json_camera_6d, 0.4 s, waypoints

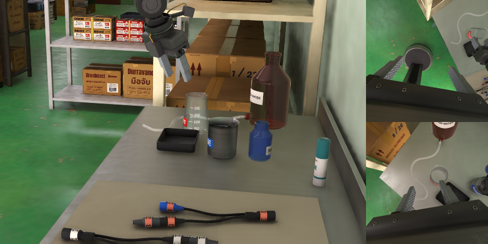R -14 -121 1317, 31 77 56, 68 24 -69, 58. L -222 -360 1391, -3 95 30, 60 25 -75, 110. Camera 429, 3 -95 -30
{"right": {"position": [-0.014, -0.121, 1.317], "rotation": [0.665, -0.596, 0.450, 0.681, 0.237, -0.693], "gripper": 0.058}, "left": {"position": [-0.222, -0.360, 1.391], "rotation": [0.796, -0.158, 0.584, 0.604, 0.255, -0.755], "gripper": 0.110}}

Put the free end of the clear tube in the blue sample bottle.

{"right": {"position": [-0.054, -0.040, 1.329], "rotation": [0.689, -0.526, 0.498, 0.681, 0.234, -0.694], "gripper": 0.058}, "left": {"position": [-0.222, -0.360, 1.391], "rotation": [0.796, -0.157, 0.584, 0.604, 0.255, -0.755], "gripper": 0.110}}
